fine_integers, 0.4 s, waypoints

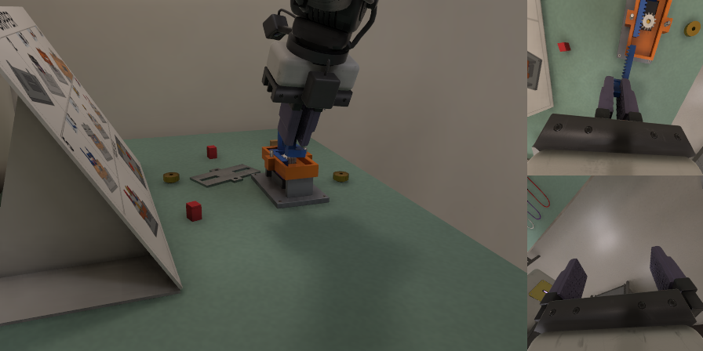R 446 68 321, -4 14 -99, 88 -46 -10, 94. L 559 425 121, 33 9 -94, -3 -99 -11, 9. Base. Camera 28 653 264, 89 -31 -33, -33 -94 1
44573,6827,32127,-25773,-15454,-576,9400,55894,42486,12125,-29978,738,-4986,913,0,0,0

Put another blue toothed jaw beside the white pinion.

44560,6818,32105,-25768,-15443,-571,9400,61867,39275,10447,-30966,458,-5327,13,1,-2,-1
